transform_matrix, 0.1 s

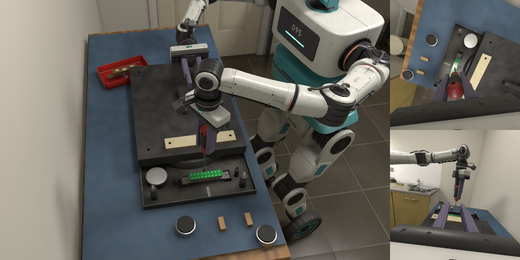R 489 -30 226, 27 96 -6, 96 -27 0, 32. L 569 193 192, 1 0 -100, 24 -97 1, 32. Base. Camera 901 807 1020, -30 -61 -74, -90 43 1
right matrix: 0.017 0.963 0.268 0.489 0.055 -0.269 0.962 -0.030 0.998 -0.002 -0.058 0.226; gripper: 0.032
left matrix: 0.970 0.242 0.009 0.569 0.242 -0.970 -0.003 0.193 0.008 0.005 -1.000 0.192; gripper: 0.032
base: 0.000 0.000 0.000

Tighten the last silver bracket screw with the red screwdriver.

right matrix: 0.017 0.963 0.269 0.489 0.055 -0.269 0.961 -0.030 0.998 -0.002 -0.058 0.226
left matrix: 0.771 0.636 0.001 0.547 0.636 -0.771 0.003 0.200 0.002 -0.002 -1.000 0.195; gripper: 0.018
